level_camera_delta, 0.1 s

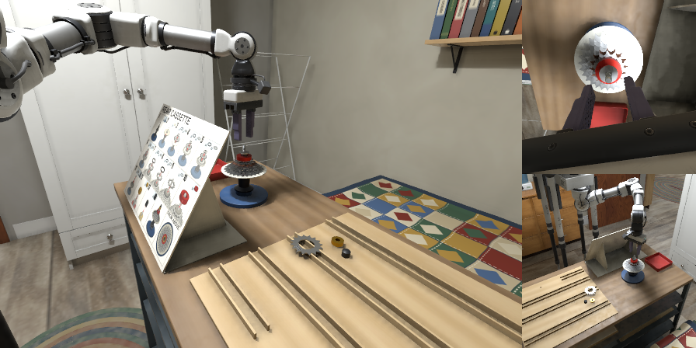R -43 177 730, 1 100 0, -60 0 -80, 40. Base. Camera 377, 1 38 93, 100 -3 0

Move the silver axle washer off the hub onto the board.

R501507499500500500500 B500500500
